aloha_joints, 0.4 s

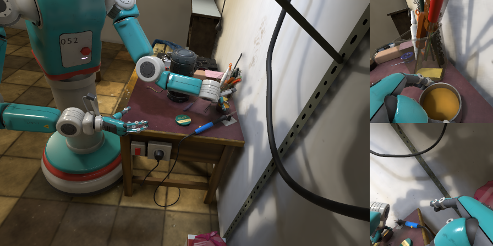R joints 36 36 -58 105 27 5 99, 363 36 549, -4 100 0, 100 4 -7, 63, tips 10 -8 81, 15 69 82, 4 70 83, -7 27 43, -14 26 39. L joints 56 1 40 59 -70 -74 128, 410 399 474, 37 47 -80, 79 -61 0, 46, tips 10 -4 83, 16 -60 83, 4 -60 83, -6 -28 37, -14 -28 33. Torso joints 19. Camera 749 -223 928, -49 59 -64, 69 71 14
[0.984, 0.018, 0.701, 1.037, -1.230, -1.294, 2.226, 0.73, 0.010, -0.004, 0.083, 0.016, -0.060, 0.083, 0.004, -0.060, 0.083, -0.006, -0.028, 0.037, -0.014, -0.028, 0.033, 0.623, 0.632, -1.009, 1.827, 0.479, 0.079, 1.723, 1.00, 0.010, -0.008, 0.081, 0.015, 0.069, 0.082, 0.004, 0.070, 0.083, -0.007, 0.027, 0.043, -0.014, 0.026, 0.039, 0.019]

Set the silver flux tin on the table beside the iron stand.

[0.985, 0.023, 0.701, 1.020, -1.231, -1.289, 2.238, 0.89, 0.010, 0.002, 0.082, 0.016, -0.066, 0.083, 0.004, -0.066, 0.083, -0.006, -0.028, 0.038, -0.014, -0.028, 0.033, 0.624, 0.632, -1.009, 1.826, 0.480, 0.079, 1.723, 1.00, 0.010, -0.008, 0.081, 0.015, 0.069, 0.082, 0.004, 0.070, 0.083, -0.007, 0.027, 0.043, -0.014, 0.026, 0.039, 0.019]
